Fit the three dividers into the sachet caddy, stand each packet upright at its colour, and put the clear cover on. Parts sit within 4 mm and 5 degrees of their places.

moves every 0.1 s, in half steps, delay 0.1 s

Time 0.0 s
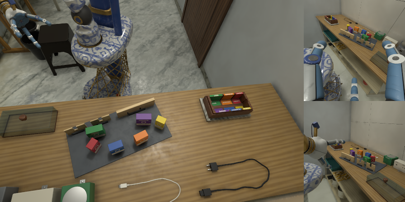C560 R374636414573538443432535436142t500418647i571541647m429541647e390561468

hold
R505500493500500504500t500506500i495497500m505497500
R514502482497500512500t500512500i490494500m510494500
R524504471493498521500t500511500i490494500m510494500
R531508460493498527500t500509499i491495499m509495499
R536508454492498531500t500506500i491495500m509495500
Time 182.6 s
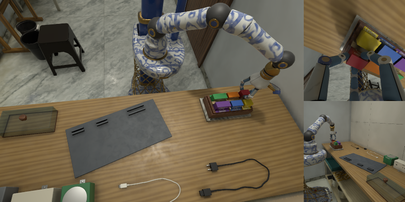C560 R645679365496600500401496486033t500477646i523513646m479513646e579595403

R500510500
R500510500
R499508502
R500500500i492497497m509498497
hold
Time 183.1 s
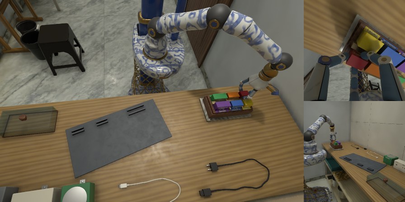C560 R645681365496600500401496486033t500477646i522514646m479513646e579596403

hold
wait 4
Rt500501500i496499499m504499499
Rt500499500i501500500m499500500
hold
Rt500498500i502501500m499501500
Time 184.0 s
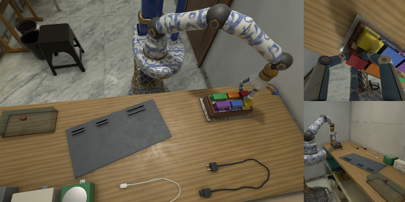C560 R646681365496600500401496486036t500476647i523514646m477513646e579596403

Rt500498500m499502500
Rt500497500i504502500m498502500
Ri505503500m498502499
Rt500498500
R498500499i505503501m501500500
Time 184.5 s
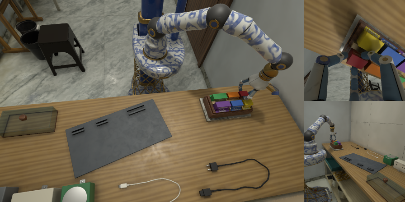C560 R646681365496600500401496486041t500473647i524515645m474515646e579596403

Ri506503501
R498486499
R500462500
R496442500500502500500i502501501
R489432498t500497500i499499501m499500500
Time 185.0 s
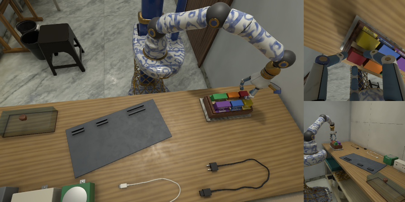C560 R645675365496600500401496487045t500472647i530518646m475515646e579595403

R467436492496506500500i497498501
R437446485489514498500
R412460480485520498500m499500501
R398472476483522497500i499499500
R394478474483522497500
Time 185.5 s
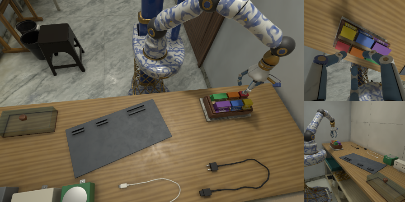C560 R631662361498600492400497498046t500469647i527516647m474515646e568581408

R393478476483524497500m499500500
R393480473481524496500
R394480474483522494500
R394480474483522494500
R393480476483522494500
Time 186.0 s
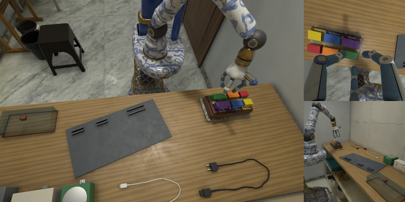C560 R602656354500597476402504519046t500469647i527516647m473515647e549566420

R393480476484522492500
R394480474484522492500
R393480473484522492500
R394480474483522490500
R393478473483522490500
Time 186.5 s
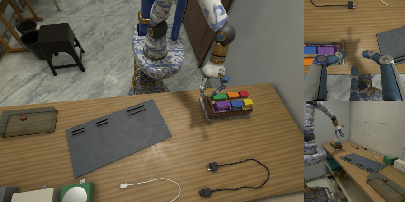C560 R571650346502592460409518538046t500469647i527516647m473515647e530559434

R394480474483522490500
R394480474484520488500
R393480473484520488500
R394480474484520488500
R399480474484520488500
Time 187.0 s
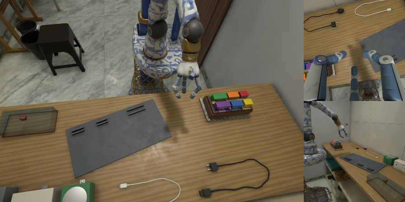C560 R546646340503585448419533549046t500469647i527516647m473515647e522557442

R415482479486516489500
R437488485489512491500
R463494492
R484498495
hold
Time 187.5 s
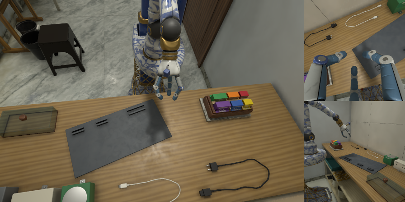C560 R529642336504580440428544554046t500469647i527516647m473515647e517558447

hold
hold
hold
hold
R502498501
hold
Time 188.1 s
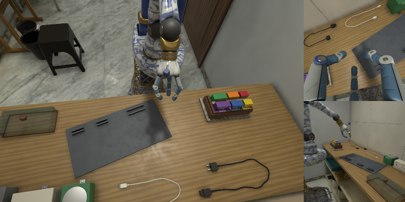C560 R529642336504580440428544554046t500469647i527516647m473515647e518558447

hold
hold
B500496500
B499487500
R498500499 B499474501
B499463501
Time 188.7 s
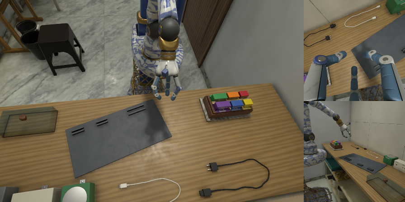C560 R526642335503580440428544554046t500469647i527516647m473515647e515558447

B499455501
B498453501
B498455501
B498462501
B499471500
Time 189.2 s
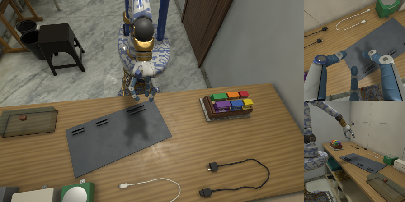C560 R503642333504580440428544553046t500469647i527516647m473515647e493558445

B499484500
hold
hold
hold
hold
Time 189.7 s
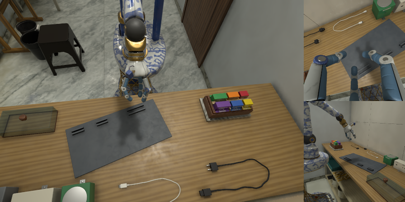C560 R498642333504580440428544553046t500469647i527516647m473515647e485558444

hold
hold
R475504499503504499500t500503500i497498500m503499500
R446508500505510499500t500503499i496498499m504498499
R421512499508514498500t500506498i492495497m508496497
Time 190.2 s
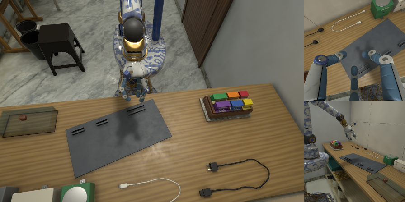C560 R494643333503581441429543555043t500471647i525515647m474515647e485558444

R407514500508516498500t500501500i499499500m501499500
R398516499511520497500t500503499i497498499m503498499
R396516498510520499500t500499501i503502501m498501501
R397518496510520499500t500499501m498501501
R396518498509520501500
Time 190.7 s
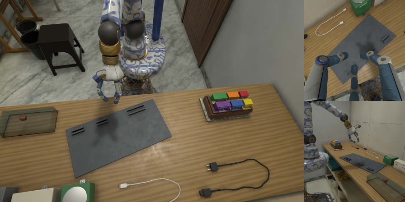C560 R469647333496585448440539569036t500474646i522513646m478513646e486558439

R396518498509520501500
R396516498507520500500
R396516498507520500500
R398516499506520501500
R398518499508520502500
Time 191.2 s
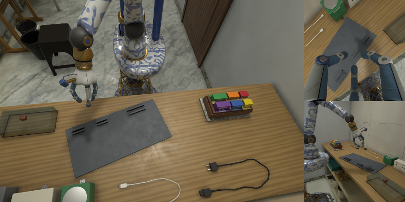C560 R441651333488589456454534582039t500473647i524514646m476514646e489559424

R398518499508522502500
R396518498506522501500
R396516498505520503500
R398516499505520503500
R396516498505522503500
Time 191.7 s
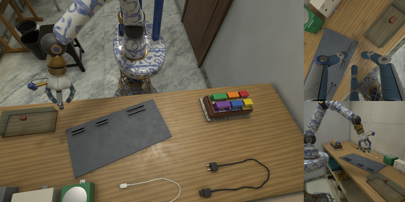C560 R414656333480591465470528591039t500473647i524514646m476514646e485566406

R396516498504522505500
R398518499504520505500
R398516499504520505500
R396516498504522505500
R398516499503522507500
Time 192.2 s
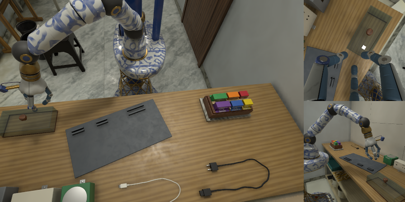C560 R386661333472592474487523596039t500473647i524514646m476514646e473578390

R400518500501520505500
R409528499501518505500
R426538499501516505500
R453546500500510504500
R477544500
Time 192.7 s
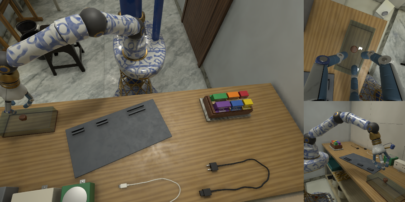C560 R362670334465592482503520598039t500473647i524514646m476514646e456596380

R491528499
hold
hold
hold
hold
R502518497
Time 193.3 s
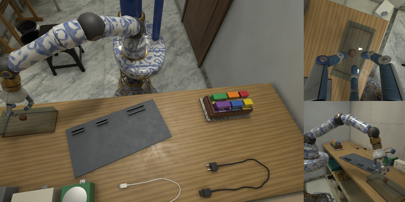C560 R361673334464592482503521598039t500473647i524514646m476514646e455597380

R502536492501500503500
R499542490
R498540492
R494534494
R491528495
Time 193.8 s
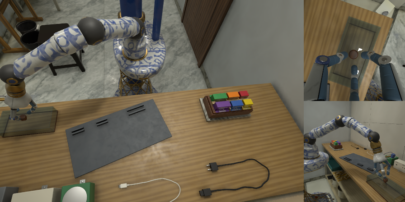C560 R361681332463591482502520598039t500473647i524514646m476514646e455601378

R491524495
R493520496
R497512498
hold
hold
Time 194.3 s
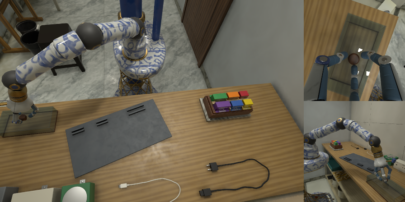C560 R359687331463591482502520598039t500473647i524514646m476514646e452605377

Rt500505500i497498501m504498500
hold
Rt500505500i496498500m504498500
Rt500505500i495497500m504498500
Rt500500499i495497500m504498500
Rt500499500i496497500m504498500
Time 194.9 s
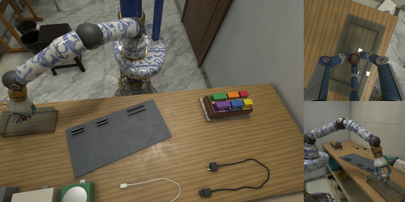C560 R359687331463591482502520598029t500478647i520512647m481511647e452605377

Rt500503499i497498499m502498499
Rt500509497i491495495m508495495
Rt500514495i485492492m515492492
Rm514492493
Rt500510496i489494494m511494495
Ri489493494
R500500500
hold
R500502500
hold
R500504500
Rt500510496i487492494m513493494
Rt500512495i486492493m514492493
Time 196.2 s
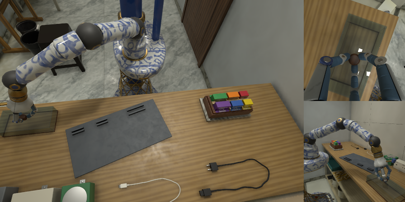C560 R359688331463591482502520598024t500480646i517510646m483511646e452605377

Rt500513494i484491491m516491492
R500504500
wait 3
R500480500
R500456500
R498436499
R500432500
R500430500
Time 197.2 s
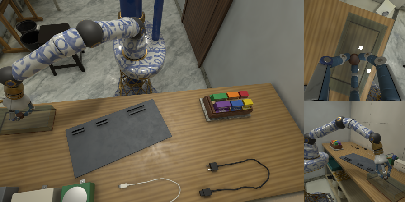C560 R359680331463591482502520598024t500480646i517510646m483511646e453602378

R500430500
R500432500
R499434502
R503432502500498500500
R512430500500496500500
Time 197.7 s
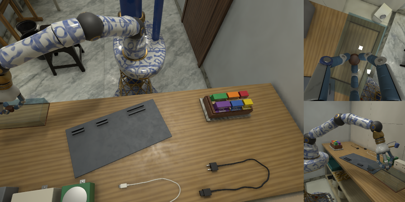C560 R359661331463591482502520598024t500480646i516510646m483511646e454596381

R537442501503488499500
R563454501505480496500
R588472502506472494500
R598488504506468494500e566448519
R601496503508468495500e564452522
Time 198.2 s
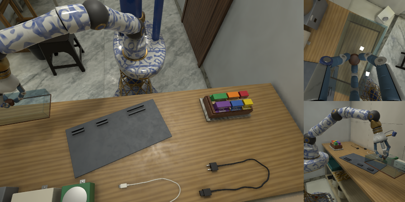C560 R371649331468592480489518598024t500480646i516510646m483511646e462587385

R594496503507470497500e552456527
R573498502505476496500e537468525
R550498502502482497500t500513494i485491492m517492491
R526500499502490497500
R509498501
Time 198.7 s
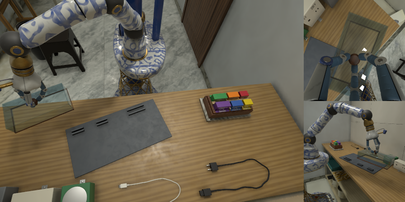C560 R393649331475594476467515593024t500480646i516510646m483511646e474577391

hold
hold
hold
R529498502501490498500
R560498501501480498500
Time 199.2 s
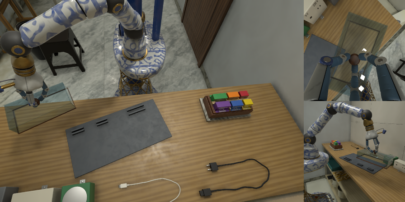C560 R396649331478595476463514592024t500480646i517511646m483511646e475575393

R590494503501472498500
R603496504502466497500
R610496504503462495500
R613496503502462497500
R613496503500464496500
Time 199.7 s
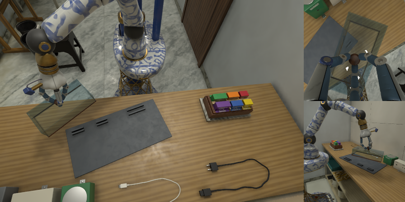C560 R422649331488595472437514577024t500480646i517511646m483511646e485566405

R612496505500464496500
R610496504499462497500
R613496503498462496500
R613496503498462496500
R610494504497462498500
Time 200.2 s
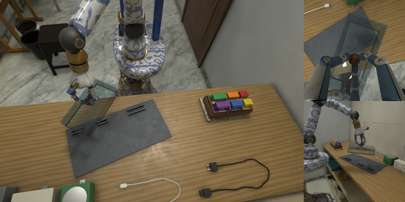C560 R452648332500595469416517551024t500480646i517511646m483511646e489561419

R612496505494462499500
R611496506494464499500
R611496506497464498500
R612496507497462501500
R611498509497462501500
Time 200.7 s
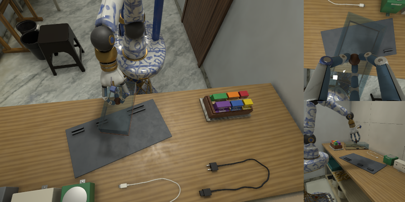C560 R482648333511594467404518519024t500480646i517511646m483511646e490559428

R611498509497462501500
R610498511499462502500
R609498512500462504500
R611498514500462504500
R610498515501462503500
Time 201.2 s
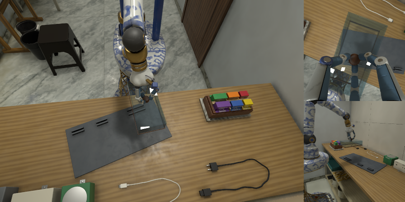C560 R512648336518594471402514485024t500480646i517511646m483511646e493558430

R611498518503462502500
R609498517504462505500
R609498517504462505500
R606500518505462503500
R605500519504462500500
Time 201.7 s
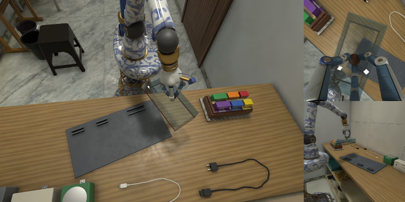C560 R538648340522595480411512456024t500480646i517511646m483511646e499560426

R605500519504462500500
R605498519504462500500
R605498519503462499500
R605498519503462499500
R607500520504460498500t500513494i485492492e552524468
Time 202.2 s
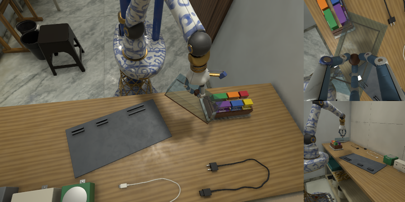C560 R567648345526596492431513428024t500481646i517511646m483511646e508563418

R606500518502460497500
R606500518503462495500
R605500519503462495500
R605500519501462494500
R605498519501462491500
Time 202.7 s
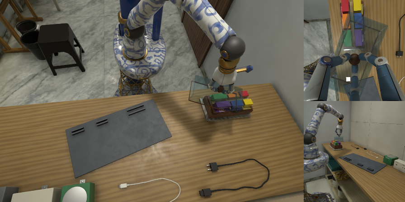C560 R598649351528596506464517408024t500481646i517511646m483511646e526574406

R605500517502462489500
R600506516502464492500
R593514517502468492500
R565530512501478491500
R535540505500488493500
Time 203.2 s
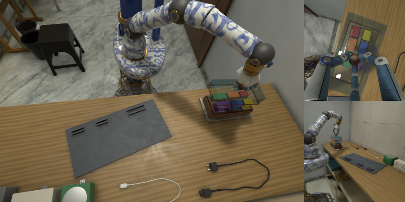C560 R621651355530594517493520402024t500481646i517511646m483512646e539588398

R512528500
hold
hold
hold
hold
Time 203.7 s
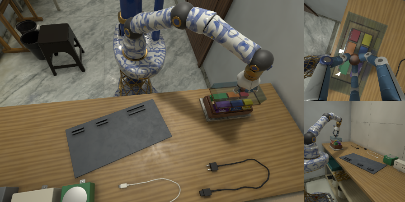C560 R624656356532593518497520402024t500481646i517511646m483512646e541593397

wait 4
R497498501
hold
hold
R500498500
R500500500
R498504499499500502500
R497508498
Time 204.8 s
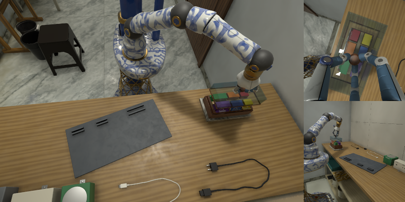C560 R624656355532593517496520402024t500481646i517511646m483512646e541592397

R498510499
R498510499
R499510502
R500510500
R500508500
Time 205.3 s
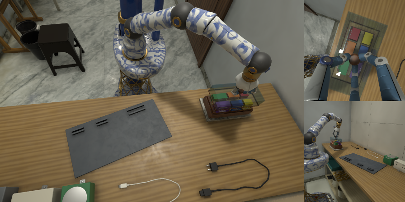C560 R624659355531593517496519402024t500481646i517511646m483512646e541593396

R498508499
R498508499
R498510499
R499510502
R499510502
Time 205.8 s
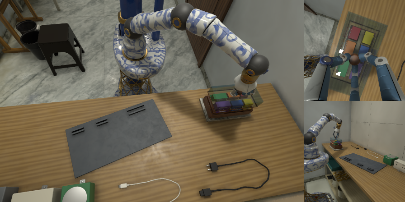C560 R624662355531593517496519402024t500481646i517511646m483512646e542593396

R500508500
R500510500
R500510500
R500510500
R498510499i484493493m517492491
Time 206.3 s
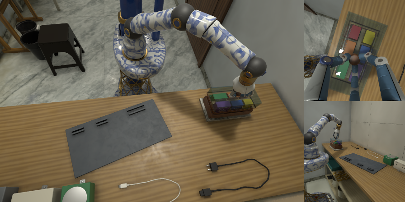C560 R624666355531593517496519402024t500481646i517511646m483512646e542594396

R497510501
R499506502
R500504500
R500504500i484491492m517491491
R498504499
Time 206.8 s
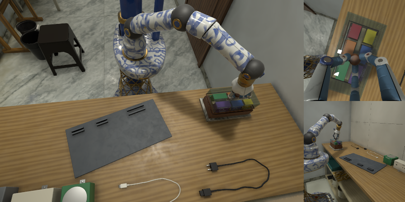C560 R624668355531593517496519402024t500481646i517512647m483512646e542594395

R498504499
R500504500
R500498500
hold
hold
